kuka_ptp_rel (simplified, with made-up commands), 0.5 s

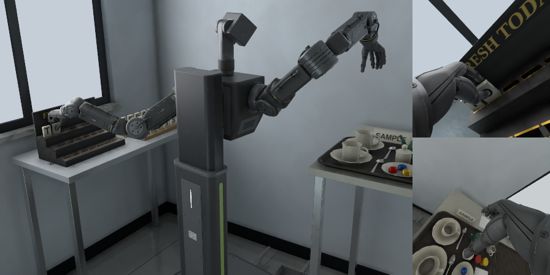R joints 33 131 -11 103 129 -69 3, 359 -439 420, 0 0 -100, 100 0 0, 81, tips 13 -10 103, 18 89 104, 3 90 105, -11 90 102, -24 88 86. L joints -48 22 134 68 46 -54 -24, -341 730 128, -12 43 -90, 19 -88 -44, 6, tips 12 -30 104, 20 -47 105, 5 -49 105, -8 -36 47, -18 -35 43. Torso joints 676. Base. Camera -1222 -1163 713, 67 67 -32, 70 -71 -3

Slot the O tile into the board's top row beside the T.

L: PTP_REL {A1 -0.09, A2 0.06, A3 0.08, A4 -0.39, A5 0.44, A6 0.12, A7 -0.28}
L: GRIP(0.0)
L: SET_thumb({thumb_x -0.4, thumb_y 1.9, thumb_z 0.8})
